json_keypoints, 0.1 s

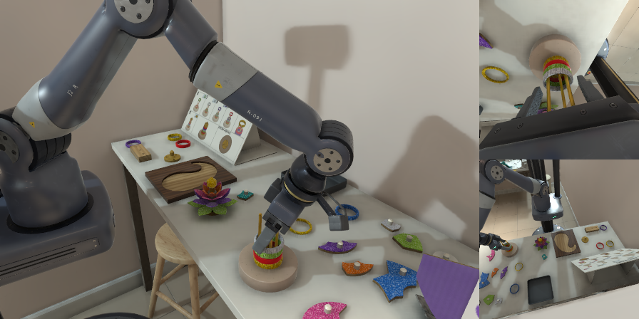R 421 -296 890, -21 36 -91, -87 -50 0, 72. Base. Camera 127 -690 1286, 45 78 -44, 86 -50 0
{"arm": {"points": [445.5, -339.6, 998.7, 460.7, -273.4, 889.6, 380.8, -319.3, 889.5]}, "base": [0.0, 0.0, 0.000]}

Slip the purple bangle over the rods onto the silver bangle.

{"arm": {"points": [443.6, -320.7, 1023.0, 460.7, -253.7, 913.8, 377.3, -301.6, 913.7]}, "base": [-0.1, -0.1, 0.000]}
